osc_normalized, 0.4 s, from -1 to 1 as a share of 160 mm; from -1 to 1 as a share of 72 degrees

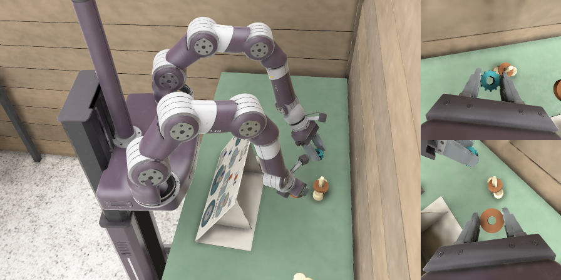R 464 7 137, 35 46 -82, 79 -61 -1, 51. L 548 166 133, 51 -27 -81, -47 -88 -1, 43. Base. Camera 339 -879 1287, -11 69 -72, 99 8 -8

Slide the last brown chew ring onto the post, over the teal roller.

[0.000, -0.002, 0.000, 0.000, 0.000, 0.000, 0.12, -0.044, -0.123, -0.022, 0.001, 0.000, -0.017, 0.30, 0.000, 0.000, 0.000]
